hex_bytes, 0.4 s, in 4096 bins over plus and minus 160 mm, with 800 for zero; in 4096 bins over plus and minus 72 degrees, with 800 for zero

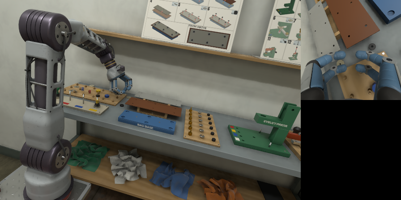R -86 336 916, 55 83 -8, -56 31 -77, 21, tips 18 -18 130, 18 18 130, -18 18 131, -18 -18 130. Base. Camera 379, 6 36 93, 99 -15 0

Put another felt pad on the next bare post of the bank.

7885718E18468E04FCD4C800800800800800800800800800800800800800800800
